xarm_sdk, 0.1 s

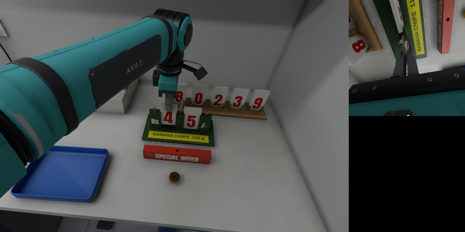R 538 -92 114, 0 0 -100, -99 -17 0, 5. Camera 102 -206 497, 71 15 -69, 25 -97 4
arm.set_servo_cartesian([538.4, -92.3, 113.7, -179.9, 0.1, -80.3])
arm.set_gripper_position(37)

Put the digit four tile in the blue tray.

arm.set_servo_cartesian([538.2, -92.0, 152.6, -179.9, 0.1, -80.3])
arm.set_gripper_position(0)
